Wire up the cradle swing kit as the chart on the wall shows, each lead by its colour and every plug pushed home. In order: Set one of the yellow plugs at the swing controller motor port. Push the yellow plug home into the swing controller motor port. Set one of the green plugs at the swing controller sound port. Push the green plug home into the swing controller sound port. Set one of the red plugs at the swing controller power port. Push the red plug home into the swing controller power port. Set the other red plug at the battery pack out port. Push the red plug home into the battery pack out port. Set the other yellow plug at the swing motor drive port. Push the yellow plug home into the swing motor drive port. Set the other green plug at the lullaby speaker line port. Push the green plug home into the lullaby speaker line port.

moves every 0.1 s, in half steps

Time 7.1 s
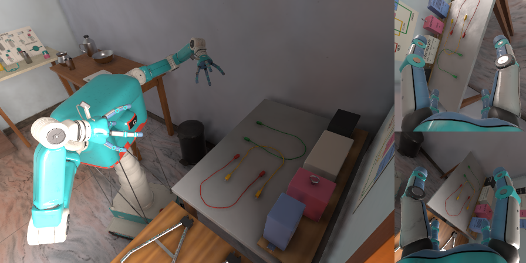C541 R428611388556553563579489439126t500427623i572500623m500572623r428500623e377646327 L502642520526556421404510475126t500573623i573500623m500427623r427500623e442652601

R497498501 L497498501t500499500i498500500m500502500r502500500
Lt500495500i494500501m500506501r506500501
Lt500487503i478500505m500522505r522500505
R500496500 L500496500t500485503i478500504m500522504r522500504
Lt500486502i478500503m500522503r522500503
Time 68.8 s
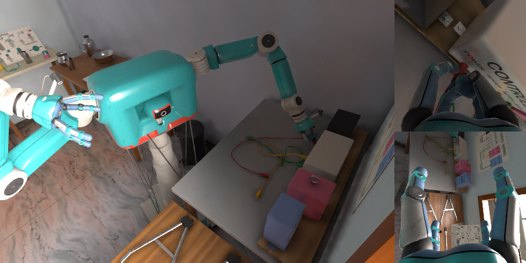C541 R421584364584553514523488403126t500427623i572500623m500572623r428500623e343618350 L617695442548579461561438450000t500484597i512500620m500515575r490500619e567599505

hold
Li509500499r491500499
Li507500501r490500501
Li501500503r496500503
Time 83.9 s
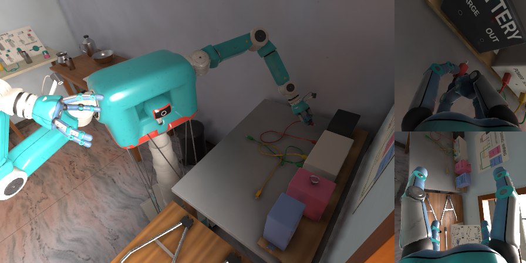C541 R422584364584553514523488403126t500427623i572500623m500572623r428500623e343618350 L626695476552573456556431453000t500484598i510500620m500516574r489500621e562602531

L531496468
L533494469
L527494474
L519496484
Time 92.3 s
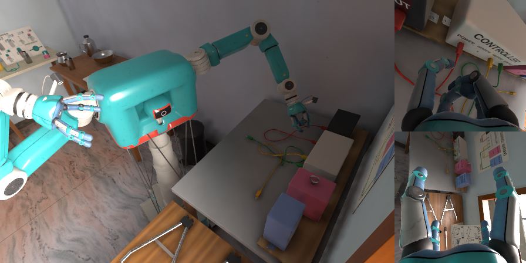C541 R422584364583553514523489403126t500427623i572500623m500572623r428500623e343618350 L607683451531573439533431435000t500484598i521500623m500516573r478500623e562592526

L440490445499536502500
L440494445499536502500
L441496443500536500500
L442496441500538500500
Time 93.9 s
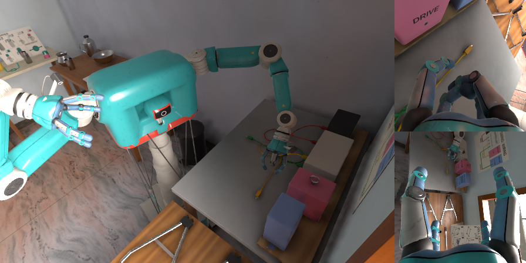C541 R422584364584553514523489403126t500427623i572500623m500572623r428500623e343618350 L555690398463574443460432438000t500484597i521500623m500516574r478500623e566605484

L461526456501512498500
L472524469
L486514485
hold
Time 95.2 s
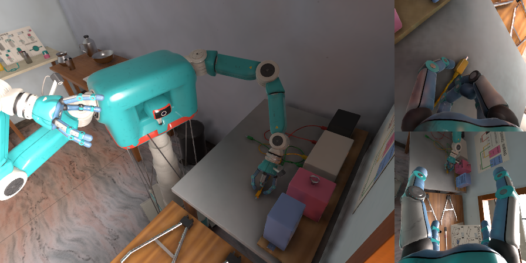C541 R422584364583553514523489403126t500427623i572500623m500572623r428500623e343618350 L544704385459574447455433441000t500484598i521500623m500516574r478500623e561618469

L491510492
hold
hold
hold
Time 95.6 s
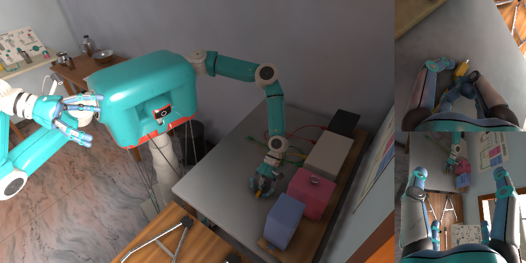C541 R422584364583553514523489403126t500427623i572500623m500572623r428500623e343618350 L543706384459574447454433441000t500484597i521500623m500516574r478500623e560619467

L501496503500502500500
L502494504500504500500
hold
hold
hold
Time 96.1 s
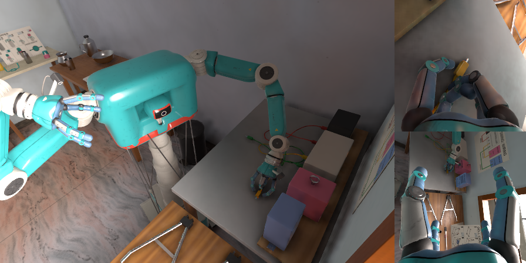C541 R422584364584553514523489403126t500427623i572500623m500572623r428500623e343618350 L543705384458574448453433442000t500484598i521500623m500516574r478500623e561619468

Li490500499r509500500
Li483500493r516500494
Li483500492r517500493
Li484500491r517500491
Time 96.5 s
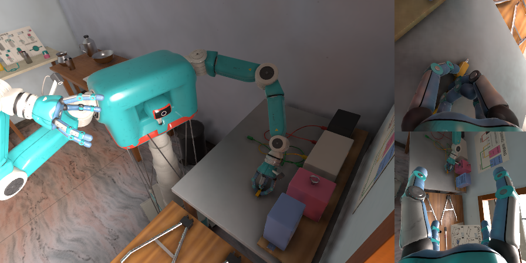C541 R422584364583553514523489403126t500427623i572500623m500572623r428500623e343618350 L543705384458574448453433442000t500484597i511500620m500516573r488500621e561619468

Li484500490r517500490
Li483500489r517500489
hold
hold
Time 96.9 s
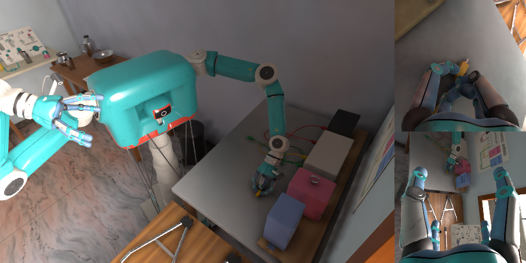C541 R422584364583553514523489403126t500427623i572500623m500572623r428500623e343618350 L543705384458574448454433442000t500484597i511500620m500516574r489500620e561619468

hold
L502478504500498500500
L505460508500494500500
L508454514498480499500
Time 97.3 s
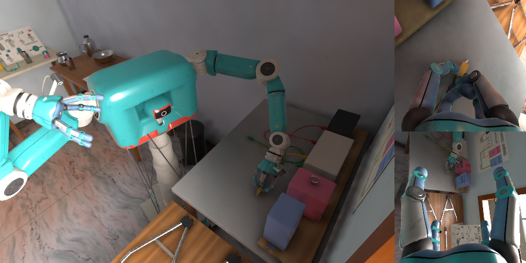C541 R422584364583553514523489403126t500427623i572500623m500572623r428500623e343618350 L544700385460574446456433441000t500484598i511500620m500516573r489500620e561615469

L506458518500466500500
L507464519500454500500
L506472518499446502500
L504478516499440502500
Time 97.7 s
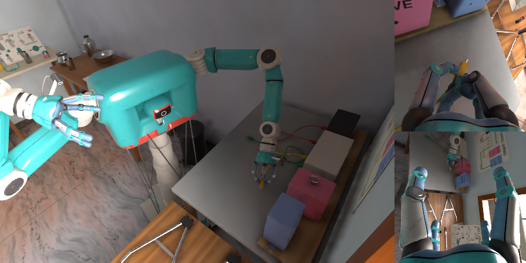C541 R422584364584553514523489403126t500427623i572500623m500572623r428500623e343618350 L546694389481574435480432429000t500484597i511500620m500515574r489500620e563603473

L505484515500440500500e487456483
L506488513500440500500e484466476
L506492513500440500500e483476471
L505492510498440499500e484490469
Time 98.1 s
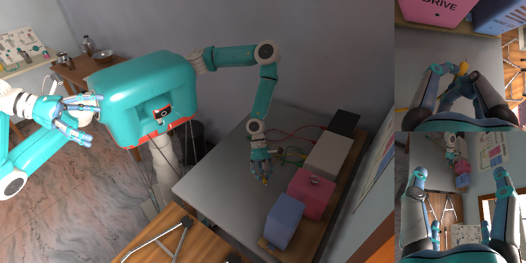C541 R422584364583553514523489403126t500427623i572500623m500572623r428500623e343618350 L548692391511573433513432428000t500484598i511500620m500516574r489500620e560595468

L505494510499440497500e489508475
L506498509501440498500e489518472
L508500507500442500500e482516464
L508502502500446500500
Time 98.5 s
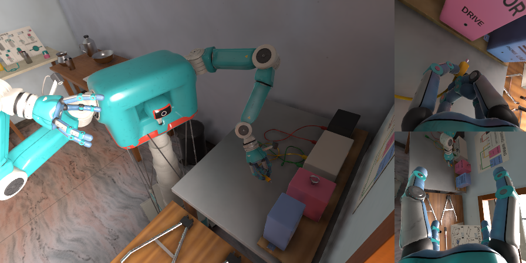C541 R422584364584553514523489403126t500427623i572500623m500572623r428500623e343618350 L550692393539573444542432440000t500484597i511500620m500516573r489500620e557597462

L509502501500452500500
L513506498498464499500
L514510497498476499500
L509508496500486500500
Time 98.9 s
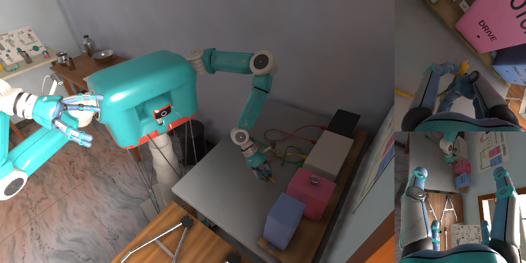C541 R422584364583553514523489403126t500427623i572500623m500572623r428500623e343618350 L553694392551573455556432453000t500484597i511500620m500516574r489500620e554601456

hold
hold
hold
L512498491
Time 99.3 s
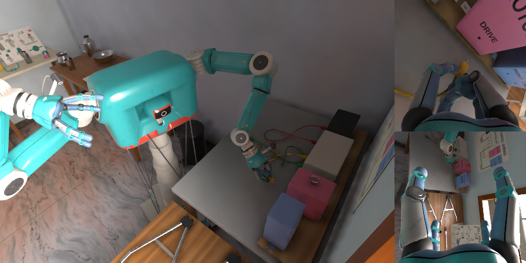C541 R422584364584553514523489403126t500427623i572500623m500572623r428500623e343618350 L554695392552573455556432453000t500484598i511500620m500516573r489500620e553601456

L526498481
L533498476503502499500
L534498474
L529498480
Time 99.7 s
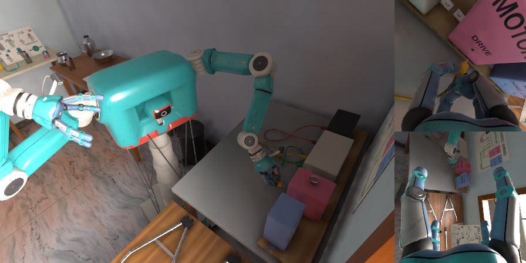C541 R422584364583553514523489403126t500427623i572500623m500572623r428500623e343618350 L561695386552573456555432452000t500484597i511500620m500515574r489500620e553602455

L520500486
L511498493
hold
hold
hold
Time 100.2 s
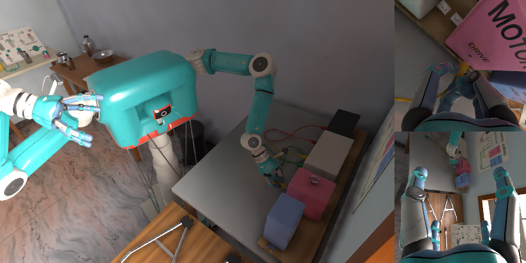C541 R422584364584553514523489403126t500427623i572500623m500572623r428500623e343618350 L563695385552574456555432452000t500484598i511500620m500516573r489500620e553602455

L501498498499500502500
L506498494501500503500
L510498492
L510496492
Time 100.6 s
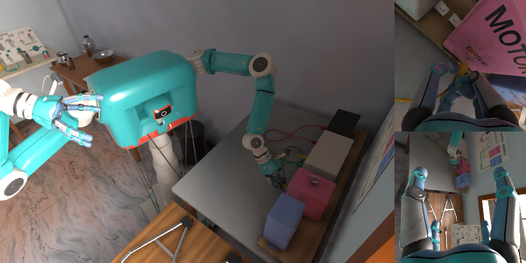C541 R422584364584553514523489403126t500427623i572500623m500572623r428500623e343618350 L565695384551574456556433452000t500484597i511500620m500516574r489500620e553602454

L512496491
L516496489
hold
L508498495
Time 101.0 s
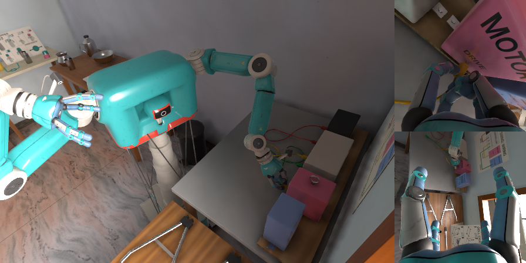C541 R421584364584553514523488403126t500427623i572500623m500572623r428500623e343618350 L566695383550575456557433451000t500484597i510500619m500516573r489500620e553603454

hold
hold
hold
Li509500499r491500499
hold
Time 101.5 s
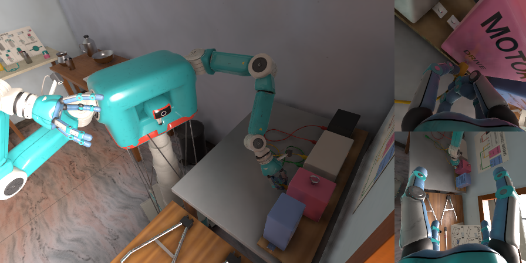C541 R421584364584553514523488403126t500427623i572500623m500572623r428500623e343618350 L566695383550575456556433451000t500484598i511500619m500516573r488500619e553603454

Li509500499r491500499
Li510500501r491500501
Li504500503r498500503
Li498500503r502500503
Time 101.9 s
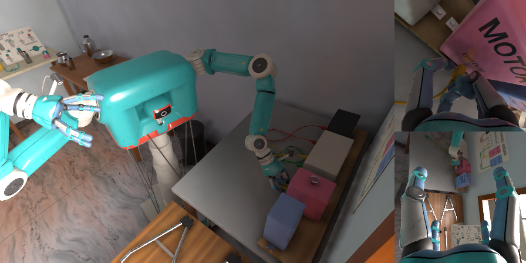C541 R422584364584553514523489403126t500427623i572500623m500572623r428500623e343618350 L567695382551574456556433452000t500484597i522500619m500516574r477500620e553603454

Lr504500503
Li497500503
Li499500502
hold
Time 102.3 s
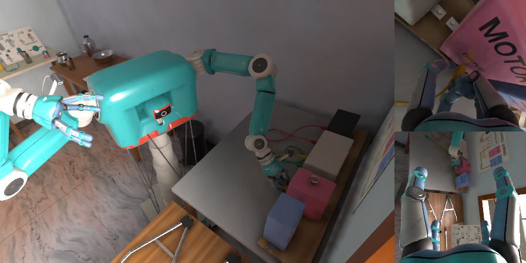C541 R422584364584553514523489403126t500427623i572500623m500572623r428500623e343618350 L567695382551574456556433452000t500484598i519500623m500516573r481500623e553603454

hold
L482502517
L469508532
L476506525
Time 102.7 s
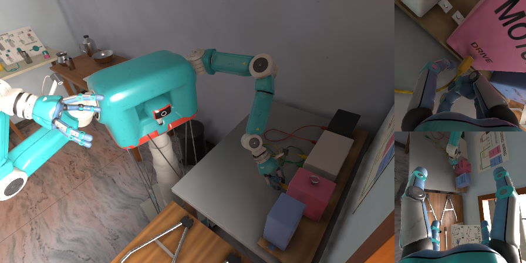C541 R422584364584553514523489403126t500427623i572500623m500572623r428500623e343618350 L563697386551574456556433451000t500484597i519500623m500516573r481500623e553603455

hold
hold
hold
Li491500500r509500500
hold
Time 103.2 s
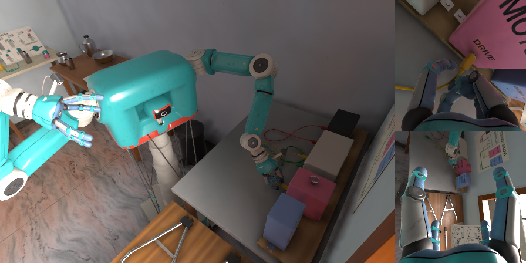C541 R422584364583553514523489403126t500427623i572500623m500572623r428500623e343618350 L562697386551574456556433452000t500484598i517500623m500516573r483500623e553603455

L499496502i491500500r509500500
Li493500500r507500500
hold
Li496500499
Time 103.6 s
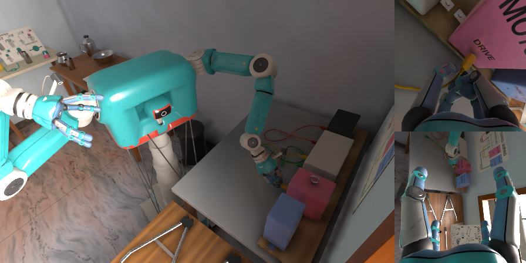C541 R422584364583553514523489403126t500427623i572500623m500572623r428500623e343618350 L562697386551574456556433452000t500484598i509500624m500516573r492500624e553603455

Li495500498r503500499
Li494500497r504500498
Li493500496r505500497
Li492500496r506500497
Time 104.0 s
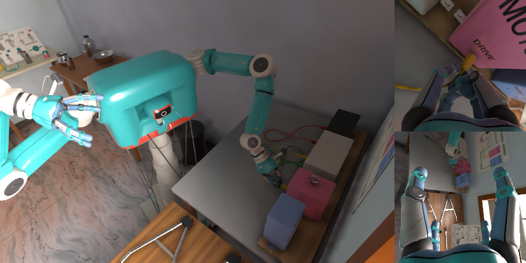C541 R422584364583553514523489403126t500427623i572500623m500572623r428500623e343618350 L562697386551574456556433452000t500484597i507500624m500516573r492500624e553603455

Li491500495r507500496
Lr508500496
hold
L504496498
L507494492
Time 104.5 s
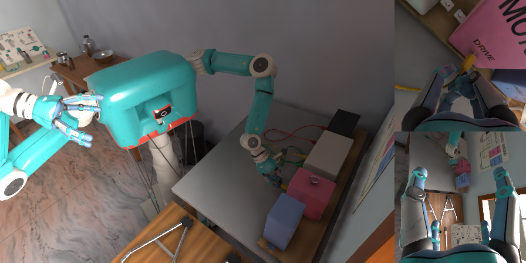C541 R422584364584553514523489403126t500427623i572500623m500572623r428500623e343618350 L562697386550574456556433451000t500484597i507500623m500515574r493500623e553603455

L513492489i499500500r501500500
L520490486
L526488483r502500499
L530488478i498500499r503500499
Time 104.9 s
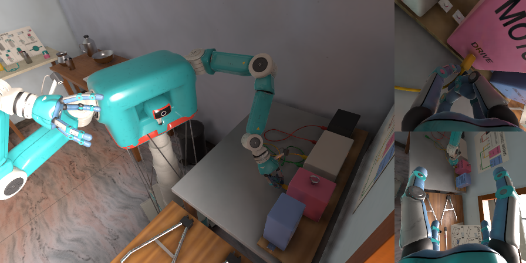C541 R421584364584553514523488403126t500427623i572500623m500572623r428500623e343618350 L563696385549575457557434451000t500484597i507500623m500515574r492500623e553603455

L526490483r504500499
L524490484i497500499r505500499
L516494489
L508496495
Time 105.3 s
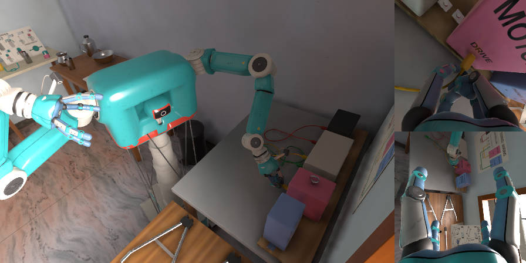C541 R421584364584553514523488403126t500427623i572500623m500572623r428500623e343618350 L563696385549576457557435451000t500484598i508500623m500516573r493500623e553603455

L507498497
L507498497i498500499r500500499
Li496500499
Li495500498r500500498
